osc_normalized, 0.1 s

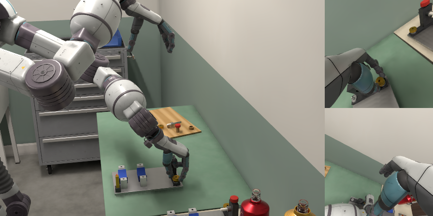R 700 -123 523, 0 0 -100, 100 0 0, 119, tips 21 -14 152, 30 130 154, 6 130 155. L 787 -227 50, 0 1 -100, -99 -15 0, 1, tips 7 -43 153, 37 -73 156, 9 -56 87. Camera 699 -1644 892, 3 93 -37, 100 -3 -2

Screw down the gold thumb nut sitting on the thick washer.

[0.000, 0.000, 0.000, 0.000, 0.000, 0.000, -1.00, 0.000, 0.000, 0.000, 0.000, 0.000, 0.000, 0.000, 0.000, 0.000, 0.000, 0.000, 0.000, 0.000, 0.000, 0.000, 1.00, -0.010, 0.010, 0.000, 0.014, -0.012, -0.002, 0.000, 0.000, 0.000]
